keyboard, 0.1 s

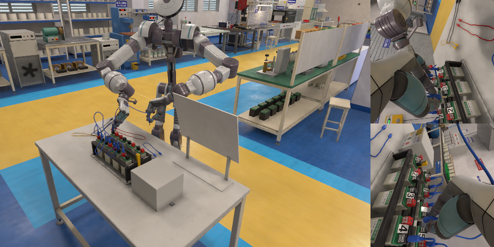R -407 716 1419, -51 75 -42, 49 -15 -86, 0, tips 20 46 153, 24 73 155, 9 55 79. L -192 670 1419, -41 71 -57, 85 8 -52, 0, tips 22 -44 153, 25 -71 155, 9 -56 78. Base. Camera 920, 1 44 90, 100 -3 0

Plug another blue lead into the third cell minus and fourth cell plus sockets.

L> d1 f1 w1
